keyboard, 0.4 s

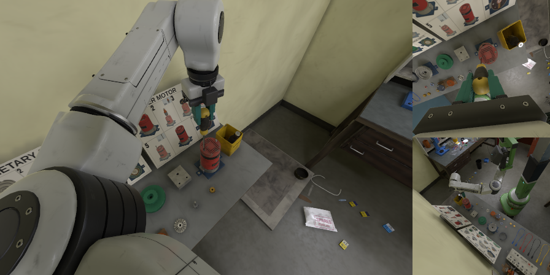R -8 310 320, 0 100 0, 88 0 47, 31. Base. Head -6 52. Camera 651, 0 79 62, 100 0 0

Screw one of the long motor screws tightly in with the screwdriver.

> a1 r14 q6 x9
